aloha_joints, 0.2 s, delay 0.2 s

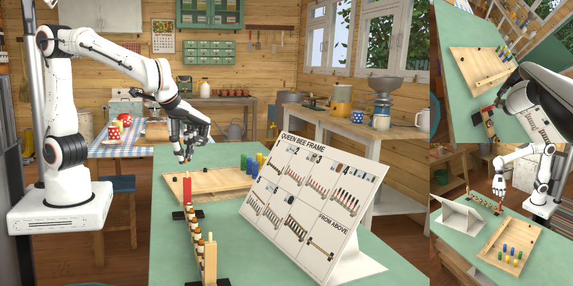R joints 40 -5 114 15 84 -120, 462 -160 190, 1 0 -100, 74 67 1, 0, tips 22 51 177, 23 79 178, 9 63 94, -14 59 84, -31 58 76. Torso joints 397. Base. Camera 386 -1229 486, 15 96 -23, 99 -15 1
[0.699, -0.095, 1.986, 0.269, 1.464, -2.093, 0.00, 0.022, 0.051, 0.177, 0.023, 0.079, 0.178, 0.009, 0.063, 0.094, -0.014, 0.059, 0.084, -0.031, 0.058, 0.076, 0.397, 0.000, 0.000, 0.000]

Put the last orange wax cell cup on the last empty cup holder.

[0.802, 0.045, 1.883, 0.251, 1.479, -2.184, 0.00, 0.022, 0.057, 0.175, 0.024, 0.073, 0.176, 0.009, 0.062, 0.094, -0.015, 0.059, 0.084, -0.030, 0.058, 0.076, 0.397, 0.000, 0.000, 0.000]
